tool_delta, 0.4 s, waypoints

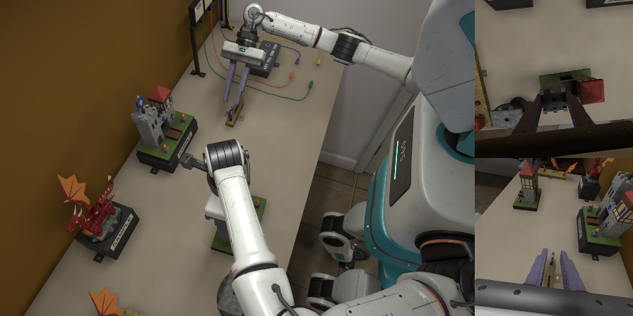R -19 768 713, -26 70 -67, -94 -1 35, 29. L -24 731 300, 0 100 0, 30 0 95, 50. Base. Camera 1715, 0 84 54, 100 0 0

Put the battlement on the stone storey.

R478503542500498500500 L500500494500499500514 B500500500
